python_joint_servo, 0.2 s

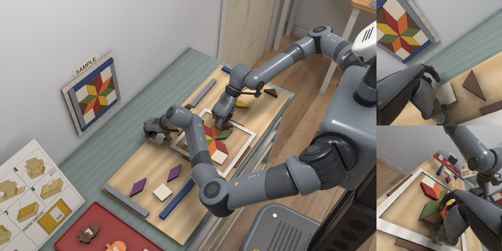R joints 45 59 -64 121 72 -47 -11, 471 -47 57, 0 1 -100, 24 97 1, 17, tips 17 23 108, 26 68 109, 6 45 64, -14 42 56. L joints 47 41 -61 88 28 -64 66, 673 135 44, 0 0 -100, -100 -7 0, 37, tips 17 -10 114, 27 -83 115, 6 -44 75, -13 -40 66. Torso joints 676. Camera 133 831 1181, 31 -55 -77, -86 -50 1
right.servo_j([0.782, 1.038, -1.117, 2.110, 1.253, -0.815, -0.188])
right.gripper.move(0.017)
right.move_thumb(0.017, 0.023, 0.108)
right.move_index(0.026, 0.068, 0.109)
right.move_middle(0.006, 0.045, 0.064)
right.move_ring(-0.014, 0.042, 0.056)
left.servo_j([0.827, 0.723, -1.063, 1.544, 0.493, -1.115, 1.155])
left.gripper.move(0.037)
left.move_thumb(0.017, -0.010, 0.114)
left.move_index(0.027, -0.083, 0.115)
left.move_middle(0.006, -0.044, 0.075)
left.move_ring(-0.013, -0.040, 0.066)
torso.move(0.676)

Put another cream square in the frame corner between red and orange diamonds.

right.servo_j([0.774, 1.024, -1.126, 2.094, 1.229, -0.811, -0.169])
right.gripper.move(0.001)
right.move_thumb(0.018, 0.030, 0.106)
right.move_index(0.025, 0.060, 0.106)
right.move_ring(-0.013, 0.042, 0.056)
left.servo_j([0.822, 0.718, -1.066, 1.538, 0.486, -1.110, 1.158])
left.move_middle(0.006, -0.043, 0.074)
left.move_ring(-0.013, -0.041, 0.066)
